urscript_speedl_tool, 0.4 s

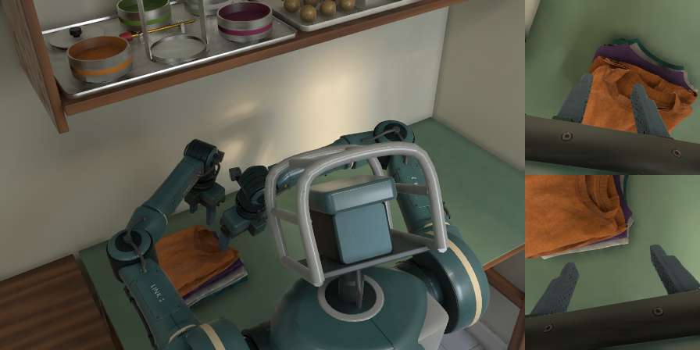R -87 893 981, -24 92 30, 77 -1 63, 85. L -188 930 1107, -11 97 20, 77 20 -60, 46. Base. Camera 1075, -2 59 80, 100 4 0

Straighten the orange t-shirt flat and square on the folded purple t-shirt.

speedl(in_tool([-0.011, 0.012, -0.001, 0.00, 0.00, 0.00]), a=5) # right
rq_move(59) # right
speedl(in_tool([0.001, 0.014, 0.030, -0.01, 0.01, 0.62]), a=5) # left
rq_move(167) # left
set_base([0.000, 0.000, 0.000])
